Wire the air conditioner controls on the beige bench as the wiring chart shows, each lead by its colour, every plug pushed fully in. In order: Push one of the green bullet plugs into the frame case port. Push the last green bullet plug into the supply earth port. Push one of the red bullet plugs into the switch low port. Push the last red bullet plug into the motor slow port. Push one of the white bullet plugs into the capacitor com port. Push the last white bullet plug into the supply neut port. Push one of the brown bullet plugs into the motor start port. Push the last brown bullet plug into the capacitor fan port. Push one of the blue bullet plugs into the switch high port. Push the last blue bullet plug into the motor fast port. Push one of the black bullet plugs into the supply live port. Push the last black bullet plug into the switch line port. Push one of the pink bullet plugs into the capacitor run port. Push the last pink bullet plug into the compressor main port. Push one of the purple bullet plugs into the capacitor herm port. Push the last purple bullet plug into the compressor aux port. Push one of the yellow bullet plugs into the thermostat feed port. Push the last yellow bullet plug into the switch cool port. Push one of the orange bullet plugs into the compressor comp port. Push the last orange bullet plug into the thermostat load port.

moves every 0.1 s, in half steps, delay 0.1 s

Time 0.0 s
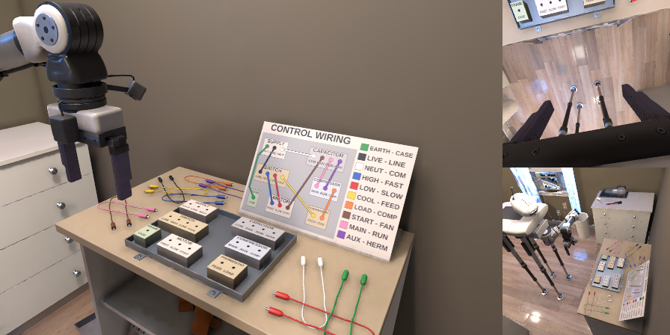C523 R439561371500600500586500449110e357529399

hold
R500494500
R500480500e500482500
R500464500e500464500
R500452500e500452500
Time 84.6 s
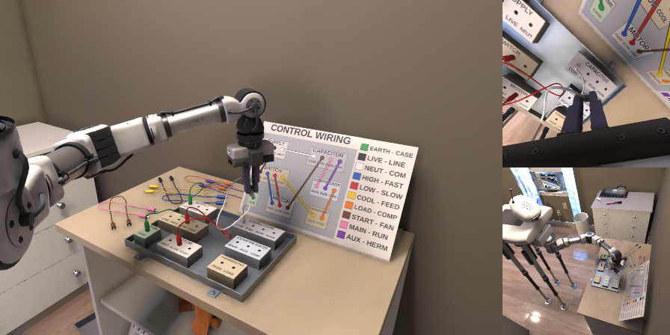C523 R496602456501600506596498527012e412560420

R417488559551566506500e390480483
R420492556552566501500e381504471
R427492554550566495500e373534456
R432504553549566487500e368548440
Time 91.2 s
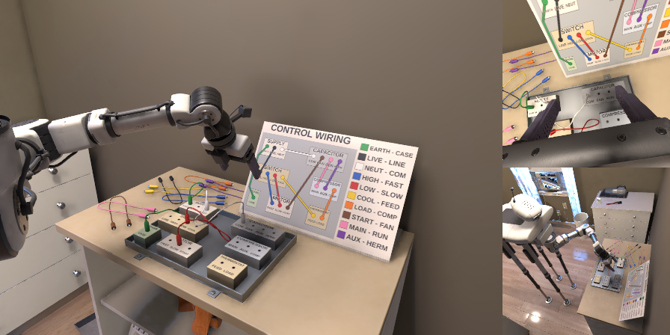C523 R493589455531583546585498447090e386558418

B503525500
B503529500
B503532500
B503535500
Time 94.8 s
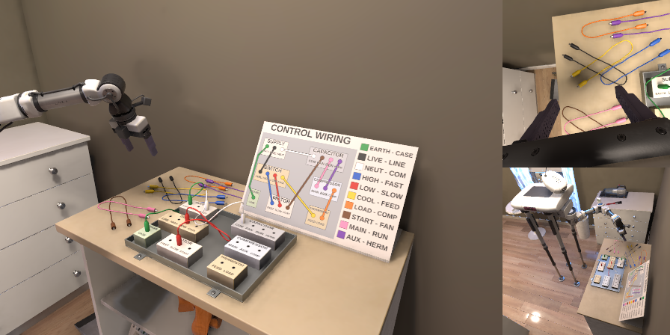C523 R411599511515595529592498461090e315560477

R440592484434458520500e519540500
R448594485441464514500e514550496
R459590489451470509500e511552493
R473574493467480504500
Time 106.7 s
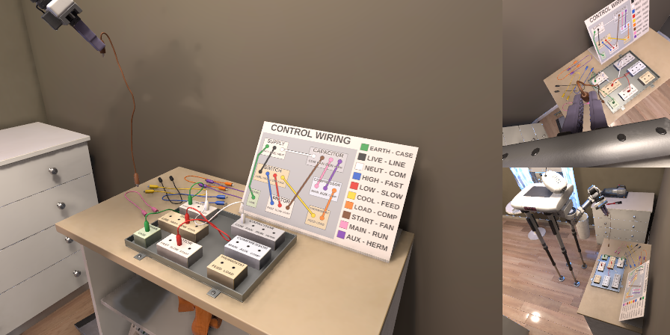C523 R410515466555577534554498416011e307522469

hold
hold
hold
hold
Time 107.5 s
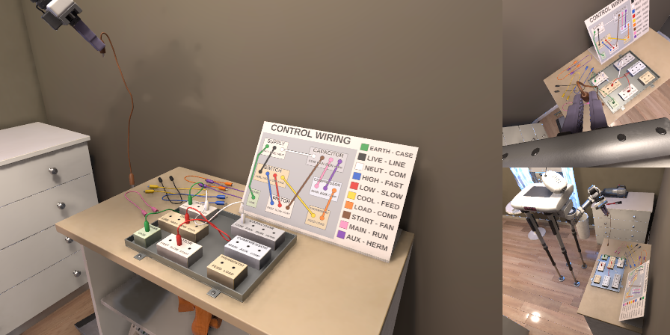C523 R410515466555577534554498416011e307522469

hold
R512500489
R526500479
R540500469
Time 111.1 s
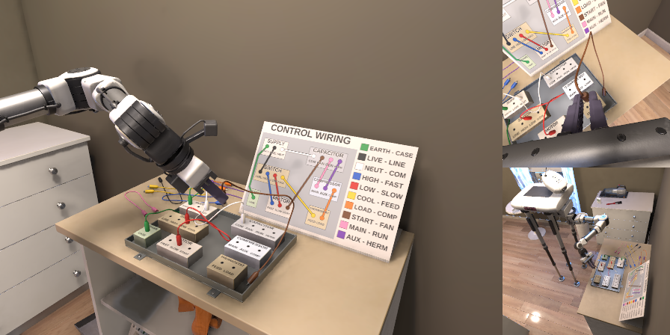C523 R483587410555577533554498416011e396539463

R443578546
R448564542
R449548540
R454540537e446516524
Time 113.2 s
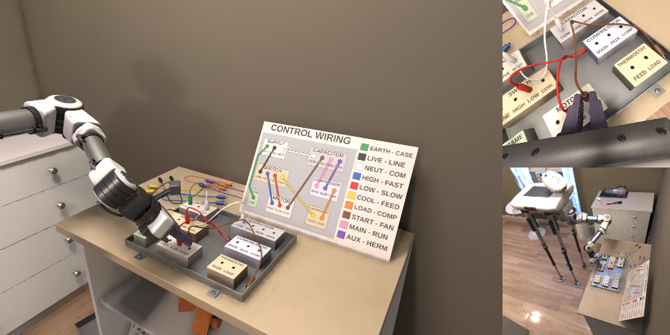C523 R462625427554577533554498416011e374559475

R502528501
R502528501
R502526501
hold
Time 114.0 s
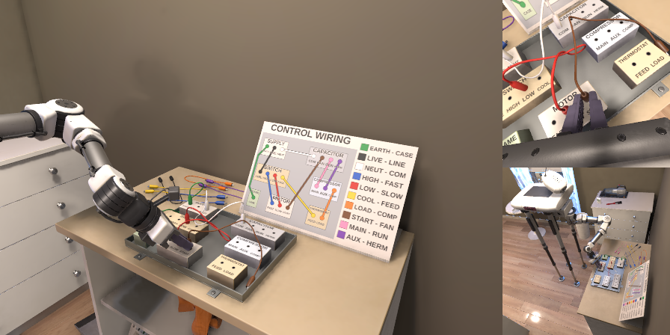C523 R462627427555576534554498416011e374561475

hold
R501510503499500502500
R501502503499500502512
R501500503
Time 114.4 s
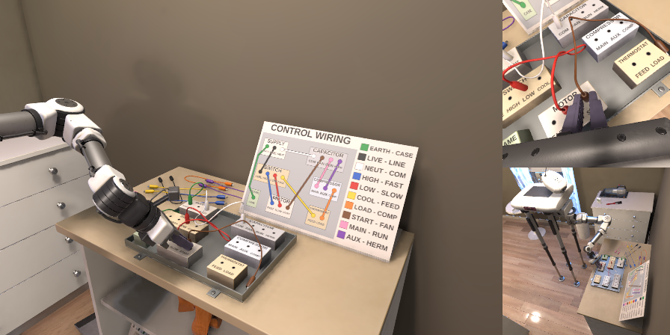C523 R462627427556576534554498416011e374560475

hold
hold
R497498497
R486480491
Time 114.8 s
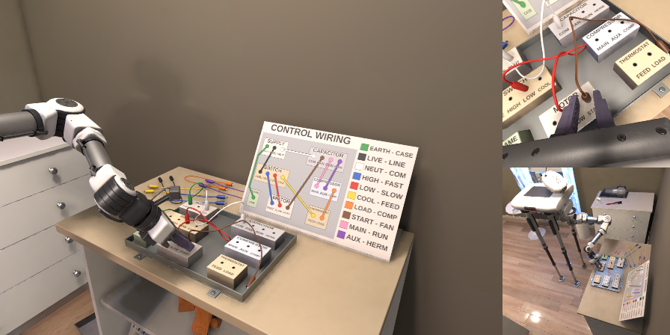C523 R462627427555576534554498416023e374560475

R476456484e494474504
R478422482500498500500e499458502
R490396484499496504496
R510386489495492509500
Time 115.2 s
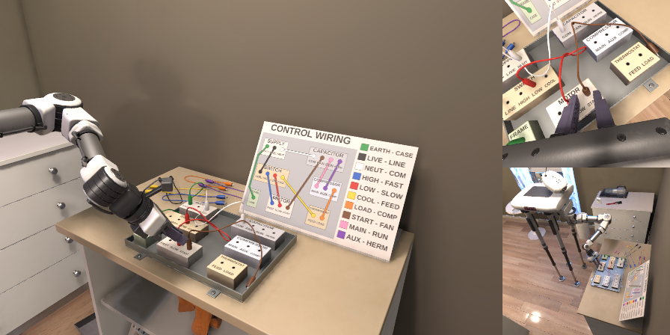C523 R458616424555577534555498416023e374553476

R533394490491488514500e537438483
R566430486482478522500e573458465
R592474478475470530500e602492447
R604520473470466532500e609526437
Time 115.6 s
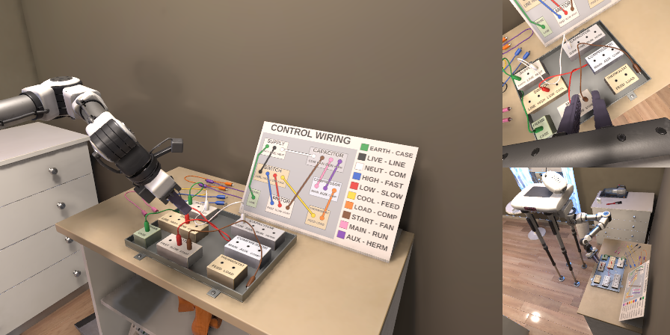C523 R467597421540586532565498424019e387545469

R602550473469466530500e603544431
R597568473468466525500e588550430
R590576475469468523500e580554425
R583576477470472520500e569552426
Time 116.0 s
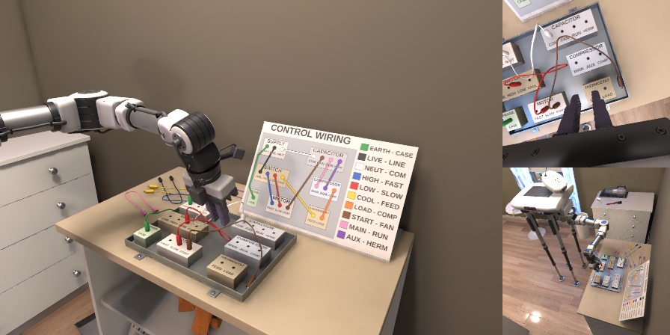C523 R488608415513598517582499442019e407555454

R574566480474476515500e557544428
R558554485480482508500e542534442
R541536490486486504500
R522520497493492502500
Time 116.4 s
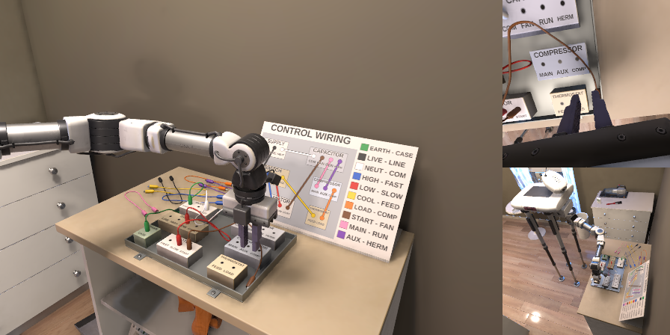C523 R502620411501600501590500456019e417562441

hold
hold
hold
R502516501
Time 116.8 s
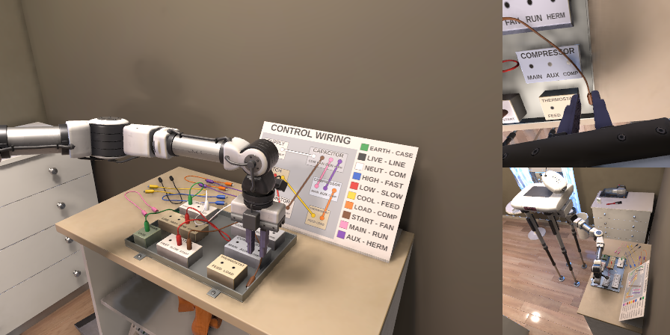C523 R504622411500600498591499458019e418562440

R504534499501500498500
R505544497
R505544497
R503540499
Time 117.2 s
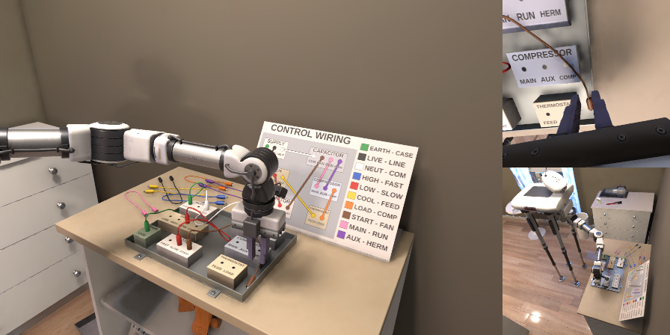C523 R504627411501600499591499458019e418565439

R500534500
R499520502
hold
hold
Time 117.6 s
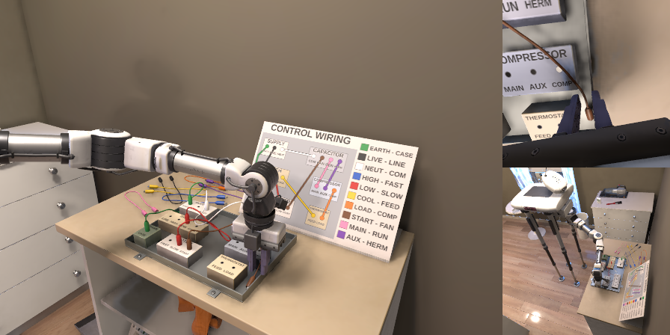C523 R505634410501600499591499458019e418569438

R500502500500500500481
hold
hold
hold
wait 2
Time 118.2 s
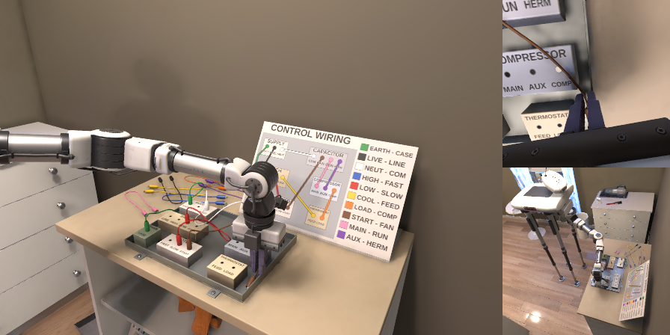C523 R505634410501600499591499458002e418569438

hold
hold
R499476502e503478505
R501452498500496500500e502470507
R510446489500476500500e509474492
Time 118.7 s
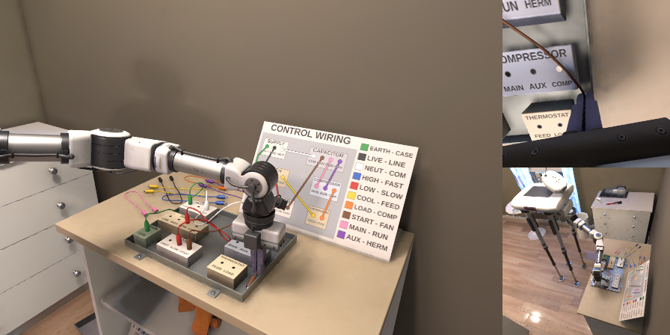C523 R504633410501600499591499458002e418568438

R517464474500452500500e519484475
R525482464500434500500e523488463
R526496460500426500500
R525504464500422500500
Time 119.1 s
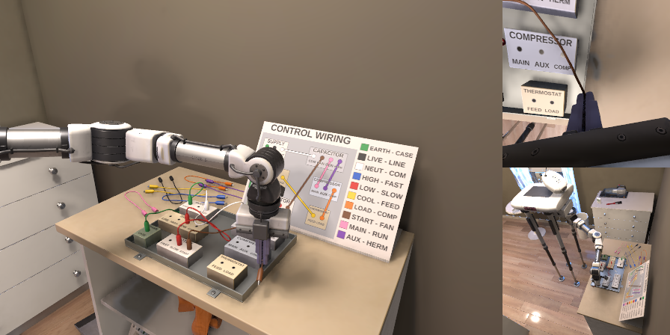C523 R508625406501600499599499487002e421563434

R521510467500422500500
R520516471501422498500
R517524474501424498500e513506466
R513538481500428500500
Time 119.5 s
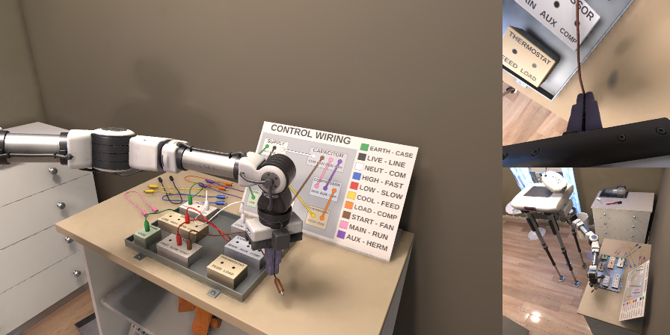C523 R513627398501600499588500548002e426565423

R511550487500438500500
R504554495500462500500
R500544500501484498517
R497526501
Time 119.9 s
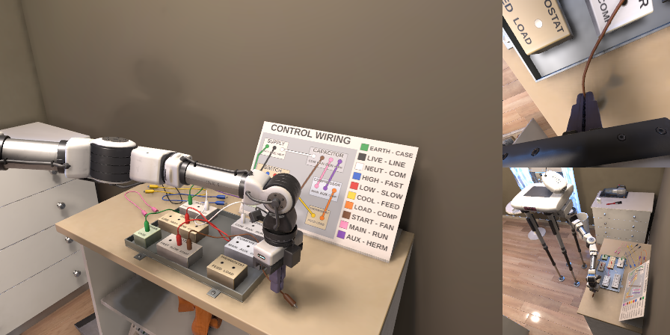C523 R514636396500600499565501576002e427569419

hold
hold
hold
hold
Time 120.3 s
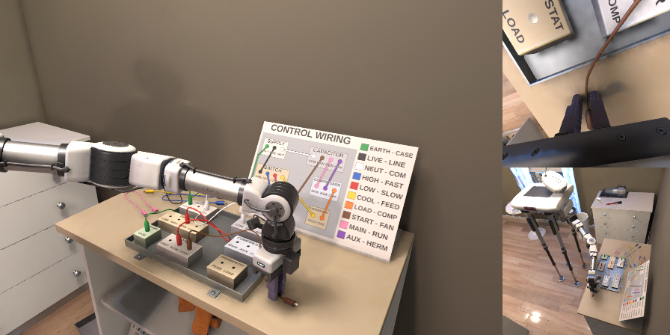C523 R514639396501600499564500577019e426570419

hold
hold
hold
hold
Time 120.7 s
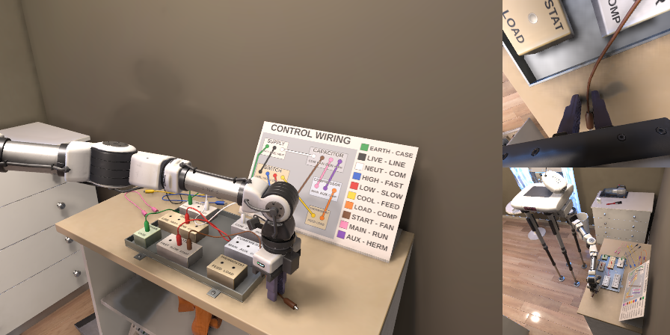C523 R514639396501600499564500577019e426570419

hold
hold
hold
hold
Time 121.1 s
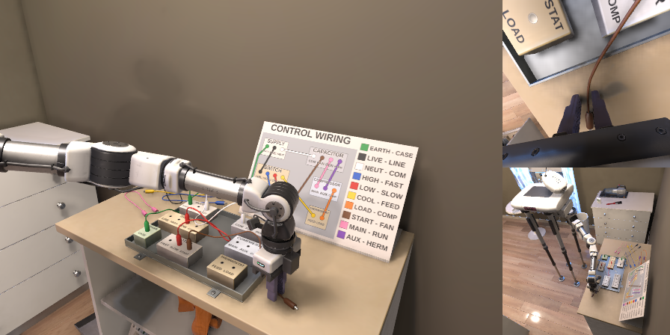C523 R514639396501600499564500577019e426570419

hold
R500500500499500502504
hold
hold
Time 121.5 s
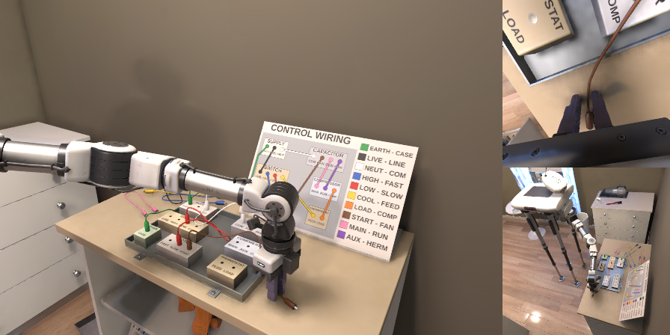C523 R514639396500600499564501577020e427570418

hold
R501496503
R501476503499500497500
R503454499494502494500
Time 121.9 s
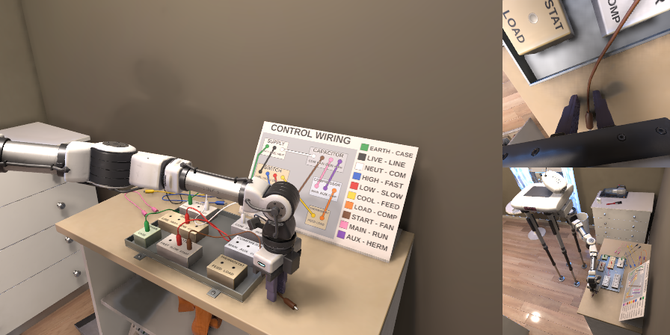C523 R514639396500600499564501577023e427570419

R509450490478512476500e470496577
R516458482461522460513
R520472479449526451500
R521482475444528452500
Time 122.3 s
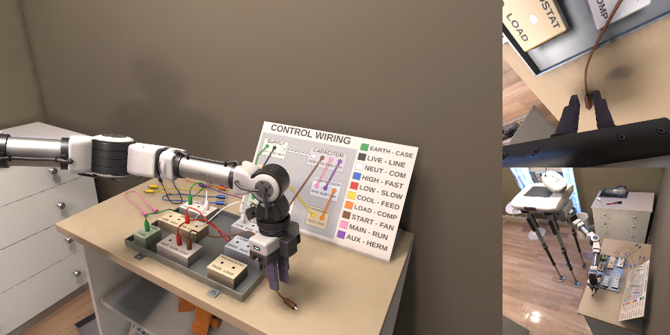C523 R517629394519596479572501570024e418574436

R516486476445526456500
R513488479449522462500
R509490484461516472500
R508494488473512480500e485532495
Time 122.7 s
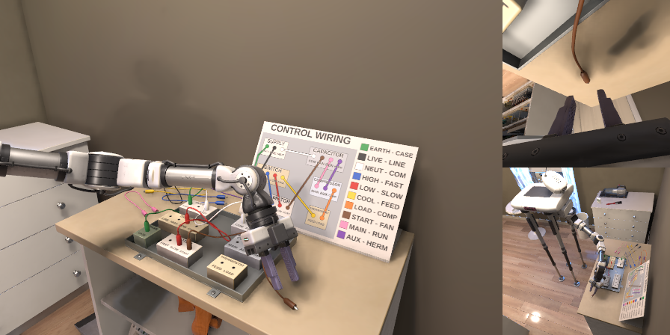C523 R520625390538573443583501556036e409589441

R504496495484506491500
hold
hold
hold
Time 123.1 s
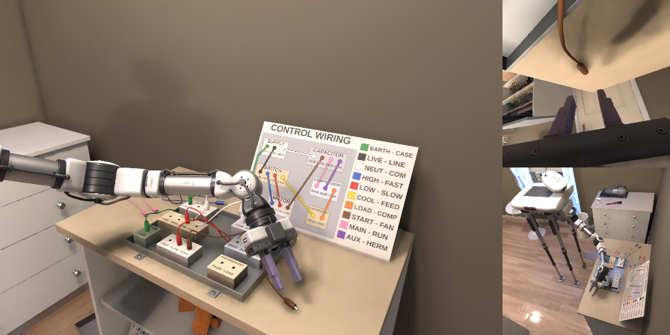C523 R521624389540564435585501553036e408590440

R503518499
R504536499
R504546499
R503546499
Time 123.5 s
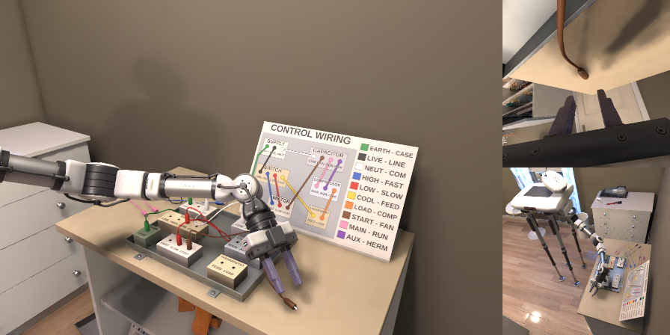C523 R521629389540564435585501553036e408592438

R503542499
R502534501
R500518500
hold
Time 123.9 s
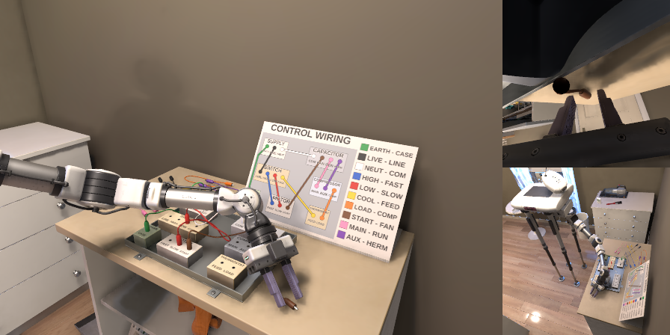C523 R522637389540564435585501553036e408595436

hold
R500502500502500501464
hold
hold
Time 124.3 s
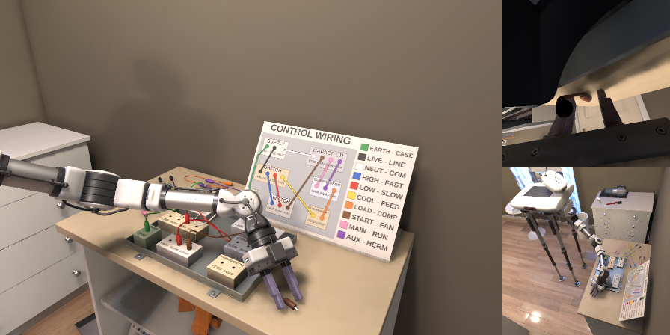C523 R522637389540565435585501553036e408595436

hold
hold
hold
hold
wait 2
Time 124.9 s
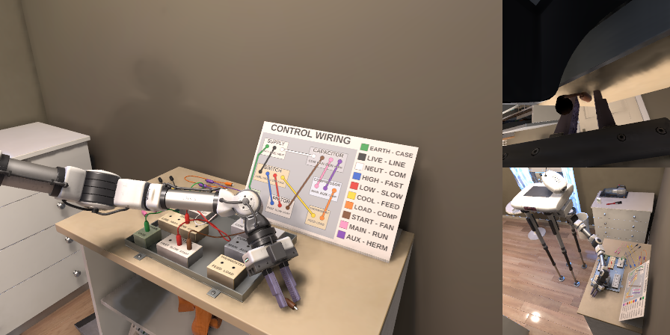C523 R522637389540565435585501553018e408595436

hold
hold
hold
R499472502
R498438506502502501500e503470524
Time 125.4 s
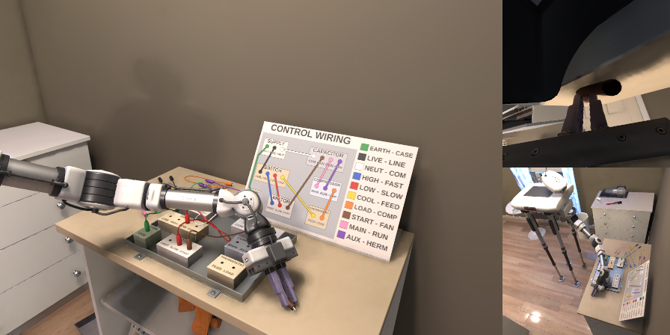C523 R521637389540565435585501553011e408594436

R493400515509508505500
R487382527518516510500
R478386547533526515500
R472406566546536520500
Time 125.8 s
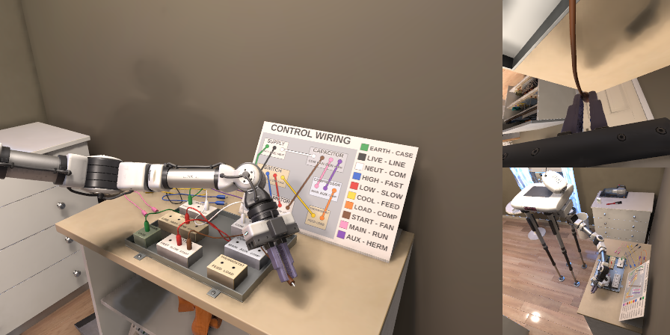C523 R520619392534570437588500548011e410584441

R465436585558544521500
R462462597565548519500e535394476
R462478603570550513500e519416487
R464482608571550507500e503438503
